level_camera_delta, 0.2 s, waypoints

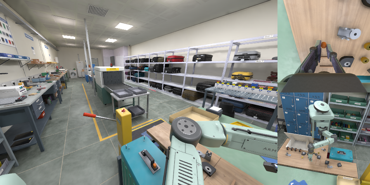R 514 482 189, 0 100 0, -84 0 -55, 15. Base. Head 37 17. Camera 535, 0 29 96, 100 0 0

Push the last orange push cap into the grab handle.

R457478523500496501492 B500500500
